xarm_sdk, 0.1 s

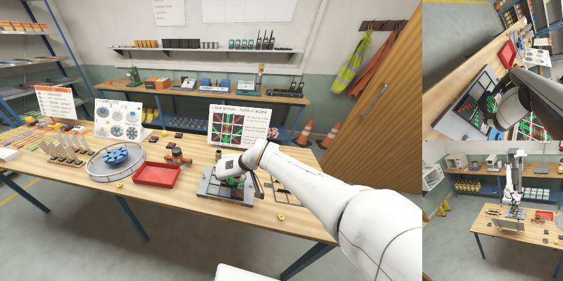R 467 178 106, 43 -17 -88, 0 98 -19, 31, tips 21 31 176, 21 103 178, 9 64 89, -15 61 79, -31 59 72. Base. Camera 25 177 655, 79 18 -59, 23 -97 0
arm.set_servo_cartesian([466.9, 178.3, 106.0, -167.8, 25.2, -174.9])
arm.set_gripper_position(195)
arm.move_thumb(21.2, 31.1, 176.3)
arm.move_index(21.5, 102.8, 177.8)
arm.move_middle(9.3, 64.3, 89.2)
arm.move_ring(-14.6, 61.0, 79.4)
arm.move_little(-31.2, 59.4, 72.5)
base.move(0.0, 0.0, 0.0)

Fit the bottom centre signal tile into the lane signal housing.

arm.set_servo_cartesian([447.2, 202.5, 96.5, -168.4, 24.2, -174.0])
arm.set_gripper_position(101)
arm.move_thumb(22.2, 44.6, 173.5)
arm.move_index(22.7, 88.5, 174.7)
arm.move_middle(9.3, 63.8, 89.6)
arm.move_ring(-14.6, 60.7, 79.2)
arm.move_little(-30.0, 58.5, 73.0)
base.move(0.2, 0.0, 0.0)
